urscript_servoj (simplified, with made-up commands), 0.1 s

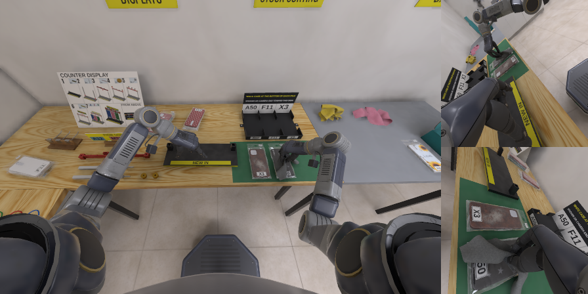R joints 39 28 -14 77 43 -93 -71, 496 -314 33, 1 0 -100, 63 78 0, 0, tips 15 40 125, 22 52 126, 4 51 126, -13 47 121, -28 49 110. L joints 44 49 -63 88 78 -90 -58, 459 124 122, 0 0 -100, 0 100 0, 72, tips 15 12 123, 16 -106 124, 6 -43 74, -10 -40 66, -21 -39 60. Torso joints 603. Base. Head 0 53. Camera 107 0 656, 60 0 -80, 0 -100 0
right: servoj([0.6822, 0.4902, -0.2438, 1.3378, 0.7451, -1.6182, -1.2401])
right: rq_move(255)
right: set_thumb([0.015, 0.040, 0.125])
right: set_index([0.022, 0.052, 0.126])
right: set_middle([0.004, 0.051, 0.126])
right: set_ring([-0.013, 0.047, 0.121])
right: set_little([-0.028, 0.049, 0.110])
left: servoj([0.7607, 0.8599, -1.1030, 1.5369, 1.3602, -1.5668, -1.0092])
left: rq_move(64)
left: set_thumb([0.015, 0.012, 0.123])
left: set_index([0.016, -0.106, 0.124])
left: set_middle([0.006, -0.043, 0.074])
left: set_ring([-0.010, -0.040, 0.066])
left: set_little([-0.021, -0.039, 0.060])
set_torso([0.603])
set_base([0.000, 0.000, 0.0000])
set_head([-0.0011, 0.9239])

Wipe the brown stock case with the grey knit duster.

right: servoj([0.7294, 0.4145, -0.2354, 1.4333, 0.7340, -1.6702, -1.2632])
right: rq_move(254)
right: set_thumb([0.019, 0.074, 0.108])
right: set_index([0.019, 0.032, 0.117])
right: set_middle([0.005, 0.043, 0.121])
left: servoj([0.7588, 0.8609, -1.1026, 1.5343, 1.3605, -1.5661, -1.0097])
left: rq_move(63)
left: set_index([0.016, -0.107, 0.123])
left: set_middle([0.006, -0.044, 0.073])
set_base([0.000, 0.000, 0.0001])
set_head([0.0016, 0.9240])
